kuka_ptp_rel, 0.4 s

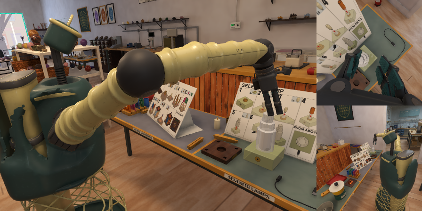R joints 140 45 41 83 -68 -72 -120, 865 -440 265, 31 -8 -95, -56 -82 -12, 50. Torso joints 463. Base. Camera 253 -1075 593, 22 91 -35, 96 -26 -7

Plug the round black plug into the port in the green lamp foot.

PTP_REL {A1 1.57, A2 1.45, A3 -3.45, A4 -0.51, A5 1.79, A6 -0.79, A7 20.11}
